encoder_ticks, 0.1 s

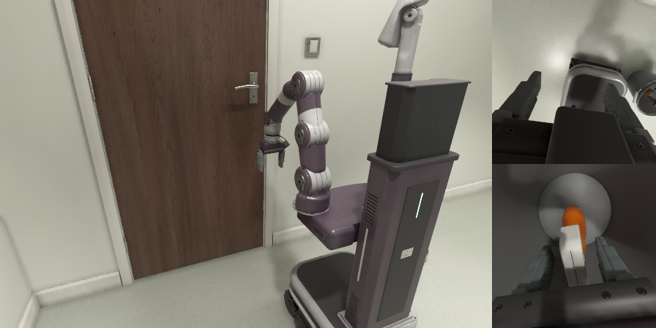R joints 69 59 89 30 -29 1 -122, 143 -406 200, 0 -1 -100, -99 14 0, 60. L joints 3 10 -6 129 0 45 -1, 364 205 698, 4 0 -100, 4 -100 0, 91. Torso joints 343. Camera -693 715 1199, 87 -32 -39, -35 -94 -1
2829,2724,3064,2389,1722,2058,662,60,2084,2159,1983,3510,2047,2562,2041,91,343

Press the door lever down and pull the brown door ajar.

2831,2534,3126,2519,1716,2057,666,60,2082,2153,1999,3533,2056,2459,2105,91,343
